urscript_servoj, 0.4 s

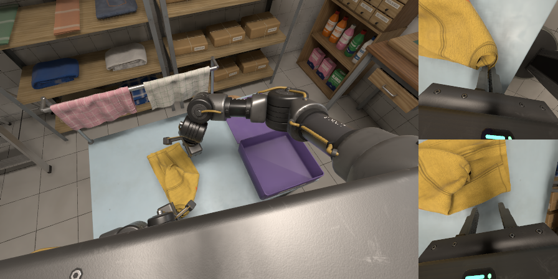R joints 57 8 -87 80 -66 -37 45, 489 -1 79, 18 16 -97, 94 25 22, 44. L joints 10 27 -80 117 -5 -86 10, 242 84 27, 26 -6 -96, -94 -25 -24, 5. Torso joints 929. Base. Head -12 60. Camera 115 -14 788, 49 -10 -87, -21 -98 0
servoj([0.9960, 0.1346, -1.5187, 1.3971, -1.1505, -0.6525, 0.7800]) # right
rq_move(152) # right
servoj([0.1759, 0.4647, -1.3879, 2.0341, -0.0799, -1.5001, 0.1668]) # left
rq_move(243) # left
set_torso([0.929])
set_base([0.000, 0.000, 0.0000])
set_head([-0.2093, 1.0467])

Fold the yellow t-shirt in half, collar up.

servoj([1.0360, -0.0063, -1.6076, 1.2646, -1.1645, -0.5258, 0.8591]) # right
servoj([0.1760, 0.4620, -1.3883, 2.0204, -0.0799, -1.4891, 0.1662]) # left
rq_move(255) # left
set_torso([0.928])
set_base([0.000, 0.000, -0.0001])
set_head([-0.2115, 1.0458])
